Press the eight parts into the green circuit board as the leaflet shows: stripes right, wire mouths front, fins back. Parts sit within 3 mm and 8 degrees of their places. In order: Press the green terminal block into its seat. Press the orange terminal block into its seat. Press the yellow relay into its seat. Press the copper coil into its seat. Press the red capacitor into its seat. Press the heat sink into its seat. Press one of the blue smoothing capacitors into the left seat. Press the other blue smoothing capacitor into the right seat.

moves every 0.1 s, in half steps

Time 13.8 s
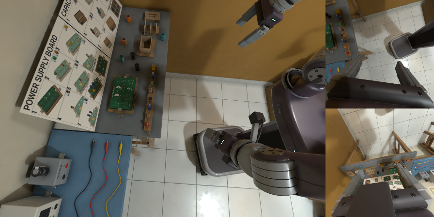C570 R577612367463593503491499400094e637520324 L552626269505593536589513456094e606533239

R502498498 L502498498
B504499500
B516497500
B531493500
B543490500
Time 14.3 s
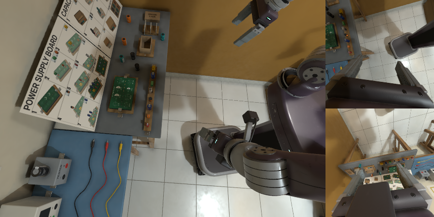C570 R570611368463593503491499400094e631520324 L545625269504593536589513456094e599533239

B552488500
B556488500
B554488500
B547489500
B537492500
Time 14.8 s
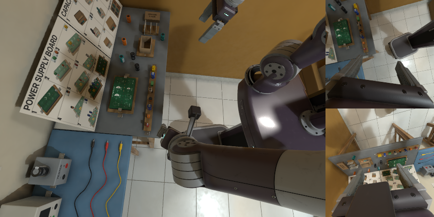C570 R539612370464593503491499400094e602520327 L514627272505593536589512456094e571533242

B523495500
hold
hold
hold
hold
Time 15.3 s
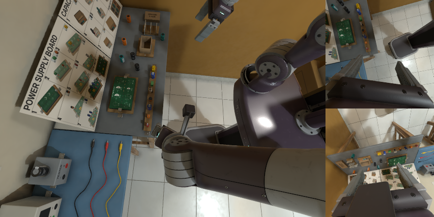C570 R537612371463593503491499400094e596520327 L512626272504593536589513456094e566532242

hold
hold
hold
hold
R500498498504488500500 L503498492500498500500
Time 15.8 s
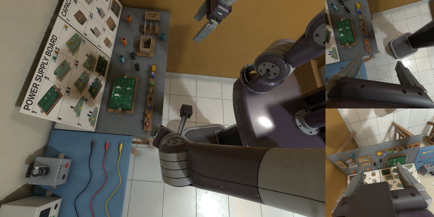C570 R536612371463593503492500400094e596520327 L511626272505593536589513456094e565533242

R490502499510472499500 L497498484500496500500
R482504499516458497500 L490498471500492500500
R476506498520450498500 L487498459500488500500
R474506496520446498500 L486500447500484500500
R476506494520444498500 L487500437500482500500
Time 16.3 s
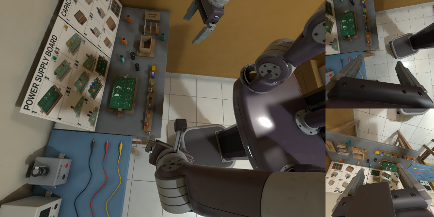C570 R530614370465594502535515407094e592520331 L508626262501593537593512466094e564533238

R476504494520444498500 L487498431500482500500
R476506494520446498500 L487498429500480502500
R474506494520446498500 L489500429498480502500
R475508492518444497460 L495500433498482500500
R473508492518444499460 L496498442500484500500
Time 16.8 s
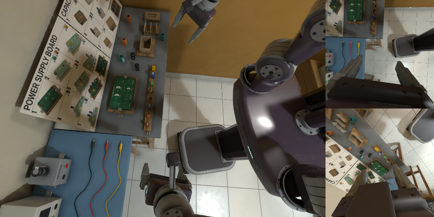C570 R522616369467594502576528442058e587521335 L505626243494593536598513483094e565533230

R473508492518446499460 L500498452500486500500
R475508490520446500478 L501498466498490500500
R475508488520444500500 L502498478
R473508488518444497500
R473508488518446497500
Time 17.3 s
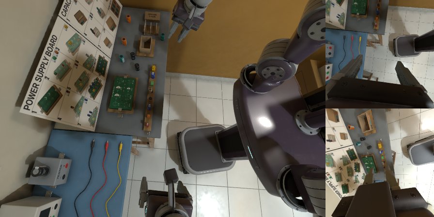C570 R514619366468595503595532494032e581522337 L504626237492593536599513488094e565533227

R473510486518446499500
R475510484518444499500 L502498500500498500500
R475508484518444499500
R473510484518444499500
R471510482518444499500
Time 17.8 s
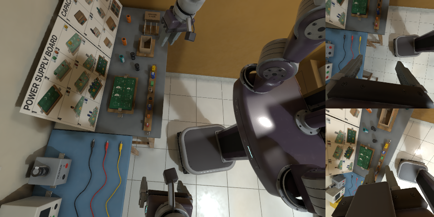C570 R506623362468595503584526548032e574524338 L504626237492593535599513489094e565533227

R473512480518444499500
R474510478518446499500
R476510478518446499500
R474510478518444501500 L504500498
R474512476518444501500
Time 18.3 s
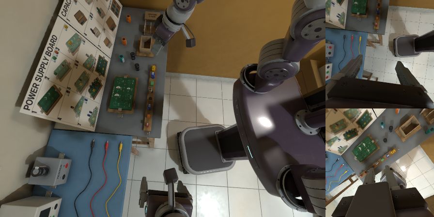C570 R498626356468595503547513587032e568527338 L504626237492593535599512489094e565533227

R476514474518444499500
R476512474518446499500
R480510478514456501500
R487506483510466501500
R495502492506482500500
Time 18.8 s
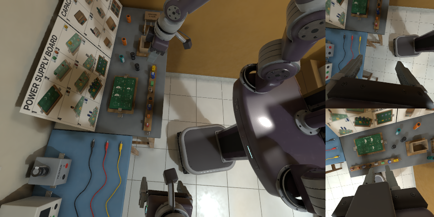C570 R492629351467594503509500600032e562529337 L504626237492593535599512489094e565532227

hold
R502498498
L502498500
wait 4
R504496500 L504496498
hold
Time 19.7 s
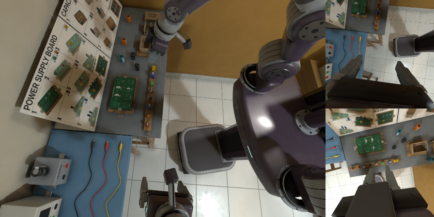C570 R492629351467594503508500600032e562529336 L504626237492593535599512489094e566532227

hold
hold
L502500500
R502504500 L502504500
R504514500e498514502 L502514500e498516500
R504526500e500528500 L502526500e500530500
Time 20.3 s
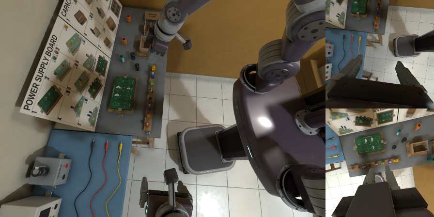C570 R493631351467594503508500600032e562530337 L504628237492593536599512489094e565534227

R502536498e500538500 L502536500e500538500
R502544498e494540502 L502544500e496540500
R502544500e494540502 L502544498e496540500
R502538500e498538502 L502538498e498540500
R502536500e500538500 L502536500e500540500
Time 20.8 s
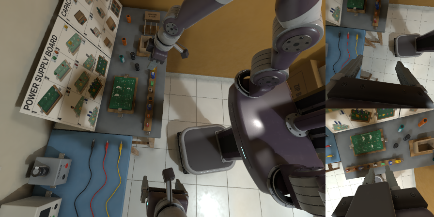C570 R492642351467594503508500600032e561541337 L504639237492593536599512489094e565544227

R502538498e500540500 L504538500e498540500
R502536500e500540500 L504536500e498538500
R502534500e500536500 L502534498e500538500
R502536500e500538500 L500538498e498540500
R502536498e500540500 L502538500e498540500
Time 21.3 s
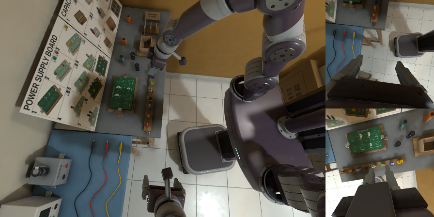C570 R492653351467594503508500600032e561551337 L504650237492593535599512489094e565555227

R502534498e500538500 L502534500e500538500
R502536500e498538500 L502536500e500538500
R504536500e500538500 L502536500e498538500
R502536500e498538500 L502536500e498538500
R502534500e500536500 L502534498e500538500
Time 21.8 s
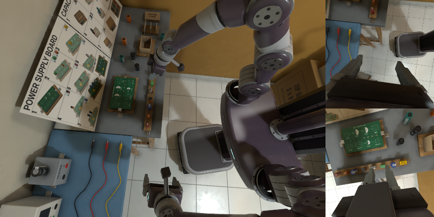C570 R492663351467594503508500600032e561561337 L505660237492593536599512489094e565565227

R502536500e500538500 L502536498e500540500
R502536500e500540500 L502536500e500540500
R502538498e500540500 L502538500e498540500
R502536498e500538500 L502536500e498540500
R502532500e502536500 L502532500e502538500
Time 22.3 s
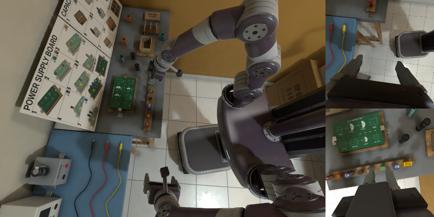C570 R493674350467594503508500600032e561572337 L504670237492593536599512489094e565576227

R502524500e506534498 L502524500e504536500
R502514500e504524498 L502514500e504524500
hold
hold
R501518508500498500500
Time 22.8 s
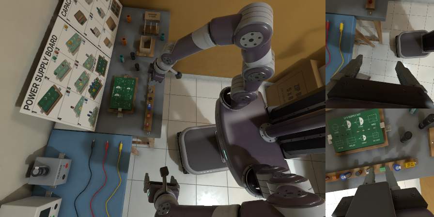C570 R493677351467594503508500600032e562577336 L504674237492593535599513489094e566581227

R501536514500496500500
R501542512 L502500500
R502540506
R502530500500500502500
R504518498
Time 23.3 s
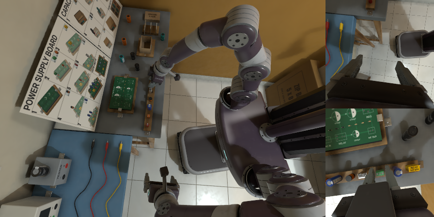C570 R492687353467594502506500600032e556581339 L504674237492593535599512489094e566581227

hold
R502502500
hold
R502498498500500500468
R502498498
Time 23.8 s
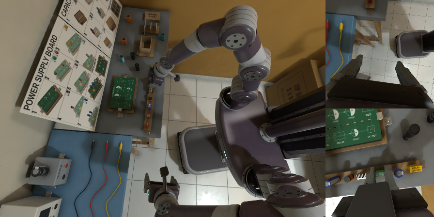C570 R492688353467594502506500600022e555582339 L504674237492593535599512489094e566581227

hold
hold
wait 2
R502486500
R500472500
R496454496
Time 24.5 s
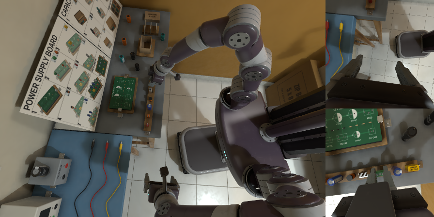C570 R492685353467594502506500600021e557580339 L504674237492593535599512489094e566581227

R489444485
R467460463
R442480441
R431496431
R431502429
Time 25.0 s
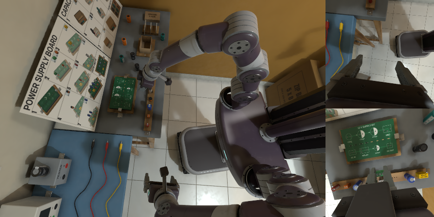C570 R479678340468595503507500600021e554580333 L504674237492593535599512489094e566581227

R431506429
R433508431
R439510435
R448512444
R463512461
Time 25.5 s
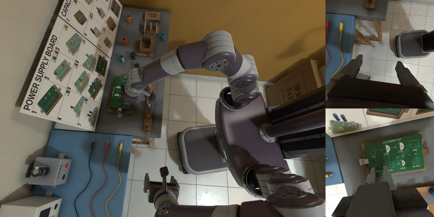C570 R463681323467595502507500600021e542589326 L504674237492593535599513489094e566580227

R478512476
R491506487
hold
hold
R502500500
hold
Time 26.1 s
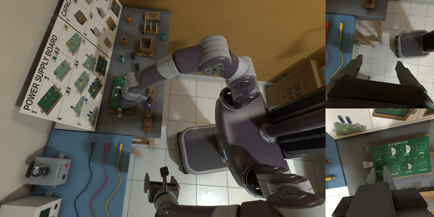C570 R461682321467594502506500600021e539592324 L505674237492593536599512489094e566580227

hold
R502500502500500502500
R500502502
R500506500
R502508500500502500500
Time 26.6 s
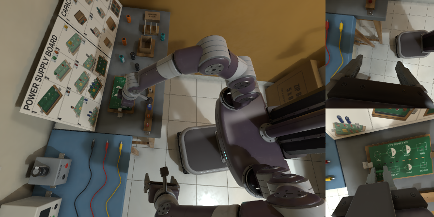C570 R460683321466594502507500600021e539592324 L505674237492593536599512489094e566580227

R502510500
R502510500
R502510500
L500500500
R502504500
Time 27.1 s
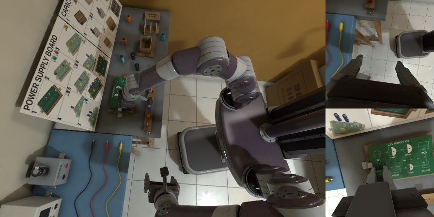C570 R460685321466594502507500600021e538593324 L505674237492593536599512489094e566581227

hold
hold
R502510500
R502516500
R502522500
R502526500
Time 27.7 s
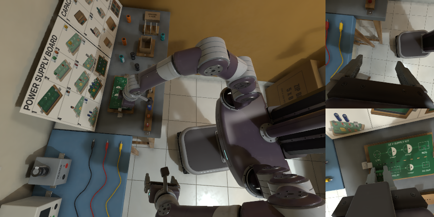C570 R460685321465594502507500600021e538593324 L505674237492593536599513489094e565581227

hold
hold
R502514500
R502506500
R502500500
R502494500
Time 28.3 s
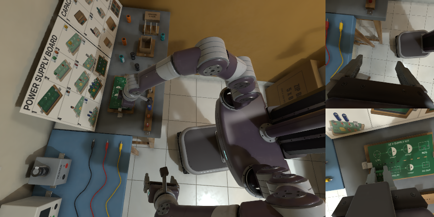C570 R460685321466594502507500600021e538593324 L504674237492593536599512489094e565581227

hold
hold
R502494500500500502510
R502494500500500500507
hold
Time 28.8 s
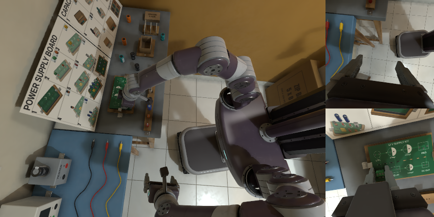C570 R460684321466594502507500600029e538593324 L505674237492593535599513489094e566580227

R502498500500500500500
hold
hold
R502482500
R504464498
R517452493
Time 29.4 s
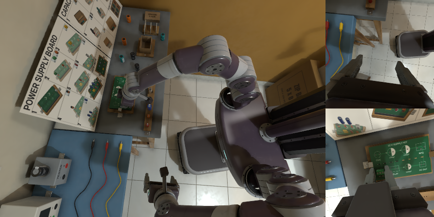C570 R461681321466594502507500600028e540591324 L504674237492593536599512489094e566581227

R533450484
R556468472
R577492464500500498495
R587508460
R587514460
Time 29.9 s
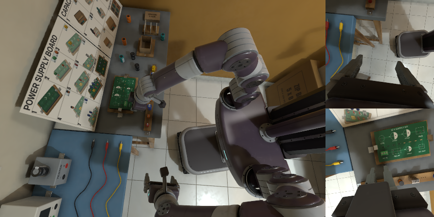C570 R476675313466594502507500600023e553582321 L505674237492593536599512489094e566581227

R577522464
R560530470
R535532483
R516528495
R506518500
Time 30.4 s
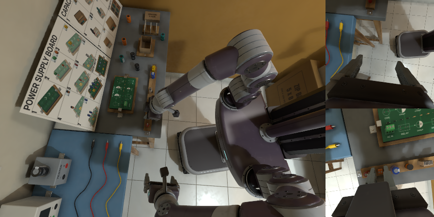C570 R489682307466594502508500600023e557580318 L504674237492593536599512489094e566581227

hold
hold
hold
R502506498
R502514498
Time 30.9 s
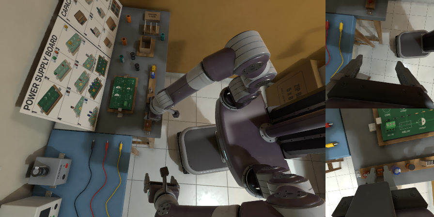C570 R489684307467594502507500600023e556581318 L505674237492593536599513489094e566581227

R502518498500498500500
R502518500
R502514500
R502508500
R502502500
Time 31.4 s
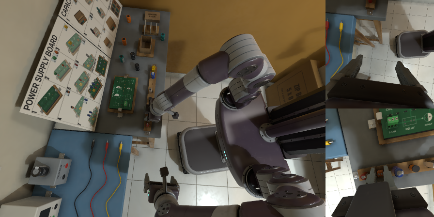C570 R489688307467594502507500600023e554583317 L504674237492593536599512489094e566581227

hold
R502498500500500500476
hold
hold
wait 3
R500484500
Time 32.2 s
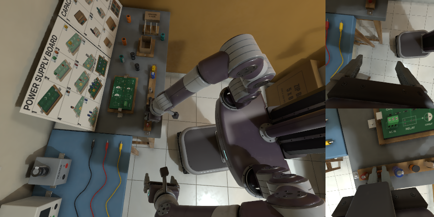C570 R489688307467594502507500600014e554583317 L504674237492593536599512489094e566581227

R500466504
R495448516
R486438531
R467456560
R451482585
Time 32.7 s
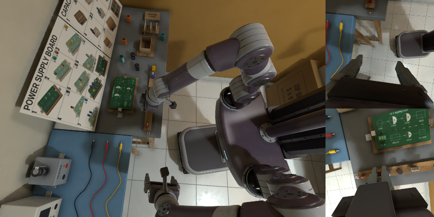C570 R484676316467594501506501600014e558579322 L505674237492593536599513489094e566581227

R445500596
R444504600
R446508600502502502500
R448512598
R451516591
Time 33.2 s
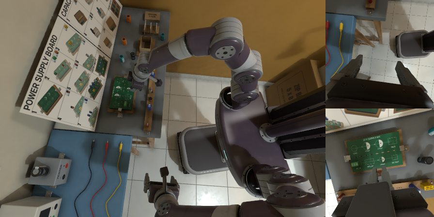C570 R469679342467595501507501600014e547585333 L505674237492593536599513489094e566581227

R456516581
R467516562
R481514539
R491508519
hold
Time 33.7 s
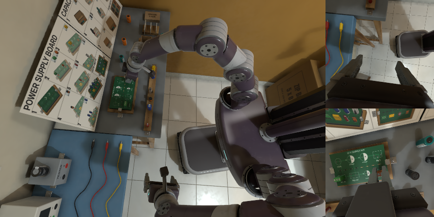C570 R463682354467594502507500600014e540592340 L504674237492593535599513489094e566581227

R502498500500500502500
hold
hold
hold
R502500498
R502502498
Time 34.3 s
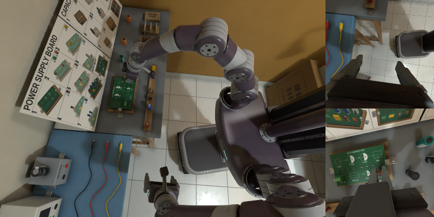C570 R463683354466594502507500600014e540592340 L504674237492593535599512489094e566581227

R502504498
R502506498
R502508498
R502510500
hold
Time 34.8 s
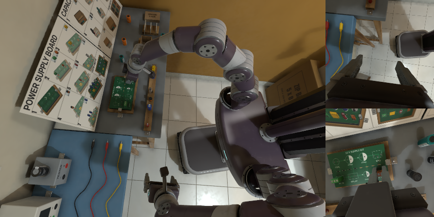C570 R463685354466594502507500600014e539593340 L505674237492593535599513489094e566581227

hold
hold
R502510500
R502516500
R502522500
R502524500
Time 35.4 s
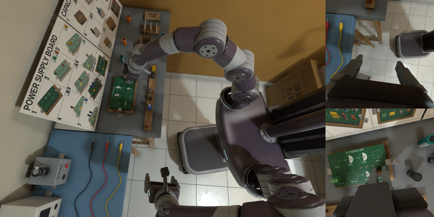C570 R463685354465594502507500600014e539593341 L505674237492593536599513489094e565581227

R502524500500500498500
R502522500
R502514500
R502506500
R502500500
R502494500
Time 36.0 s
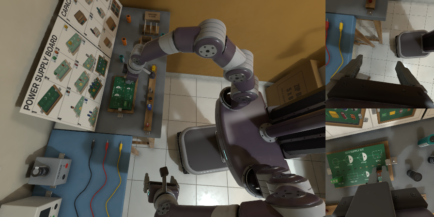C570 R463685354467594502507500600014e539593340 L504674237492593536599512489094e565581227

hold
hold
hold
hold
R502492500500500500510
R502492500500500500507
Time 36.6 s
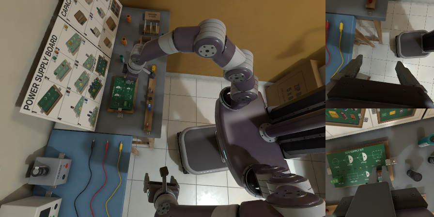C570 R463684354467594502507500600022e539593340 L504674237492593535599512489094e566581227

hold
hold
hold
hold
R502500498
hold
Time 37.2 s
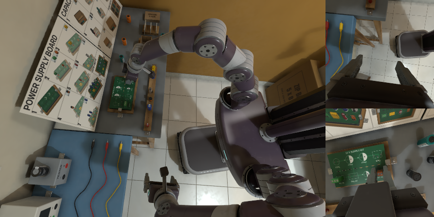C570 R463684354467594502507500600021e540593340 L504674237492593535599512489094e566581227

hold
R502478500
R504458502
R519442511
R540440527
R563460543
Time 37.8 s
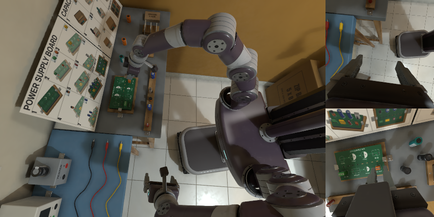C570 R467674357466594502507500600021e546587341 L504674237492593536599512489094e566581227

R580488554500500500517
R588512559
R586526559
R578532554
R567534545
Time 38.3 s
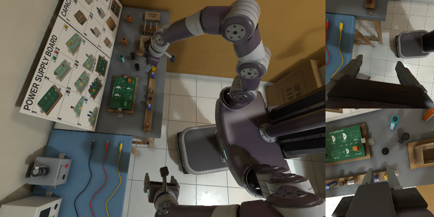C570 R488676372465594502507501600038e558581346 L505674237492593536599512489094e566581227

R546534528
R523532512
R510518505
hold
hold
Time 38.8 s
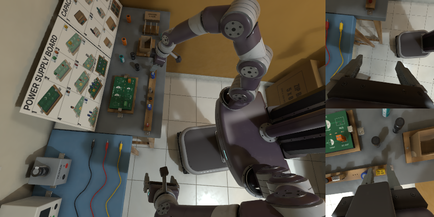C570 R494683376466594502507500600038e558582349 L504674237492593535599512489094e566581227

R502498498
hold
hold
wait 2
R502506500
R502512500
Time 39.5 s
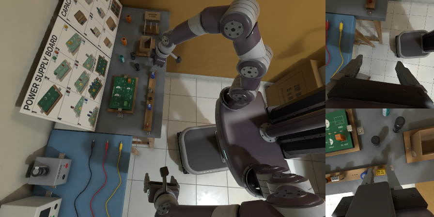C570 R494684376466594502507500600038e558583349 L505674237492593535599512489094e566581227

R502518500
R504522498
R504516498
R502508500
hold
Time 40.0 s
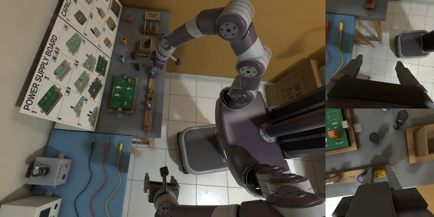C570 R494688376466594502507500600038e556585351 L504674237492593535599512489094e566581227

hold
R502498498500500498462
hold
hold
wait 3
R502484498
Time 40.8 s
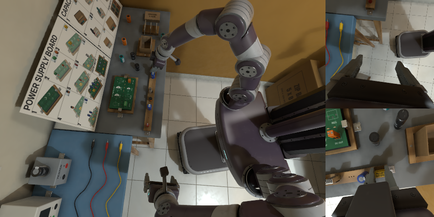C570 R494688376467594502507500600028e556585351 L504674237492593535599512489094e566581227

R500470498
R500450496
R495436490
R475446464
R455466436
